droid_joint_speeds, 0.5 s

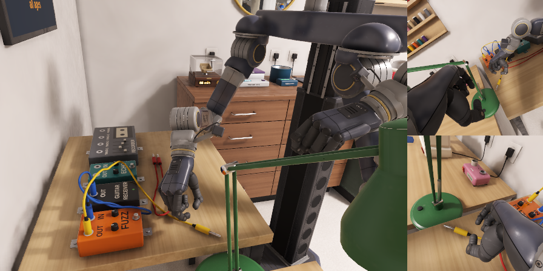R joints -8 38 -34 78 32 -67 22, 501 141 37, -19 36 -91, 87 49 0, 12, tips 17 28 106, 17 66 107, 7 43 74, -10 40 66, -21 39 60. L joints 80 35 -23 135 81 -113 0, 325 281 221, 20 -24 -95, -93 25 -26, 14, tips 17 -26 106, 17 -68 108, 6 -43 74, -10 -40 66, -21 -39 59. Torso joints 532. Base. Camera 760 566 475, -50 -76 -42, -85 53 6

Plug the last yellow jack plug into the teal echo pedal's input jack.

[-0.04, -0.02, -0.01, -0.02, -0.02, 0.04, 0.03, 0.88, 0.000, 0.000, 0.000, 0.000, 0.000, 0.000, 0.000, 0.000, 0.000, 0.000, 0.000, 0.000, 0.000, 0.000, 0.000, 0.00, 0.00, 0.00, 0.00, 0.00, 0.00, 0.00, 0.85, 0.000, 0.000, 0.000, 0.000, 0.000, 0.000, 0.000, 0.000, 0.000, 0.000, 0.000, 0.000, 0.000, 0.000, 0.000, 0.000, 0.000, 0.000, 0.000]
